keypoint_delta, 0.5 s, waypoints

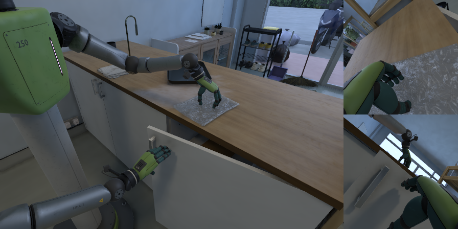R -57 603 543, 53 64 56, 44 -77 47, 96, tips 15 -12 123, 21 106 124, 4 106 125, -13 107 122, -28 104 102. L 175 468 780, 1 100 0, -93 1 37, 49, tips 14 -13 124, 21 -77 126, 4 -76 125, -12 -75 122, -28 -79 109. Camera 1383, 0 56 83, 100 0 0

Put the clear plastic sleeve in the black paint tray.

R500500500t500500500i500500500m500500500r500500500 L500505500515499494483500507t500492500i500512500m500510500r500510500l500510500
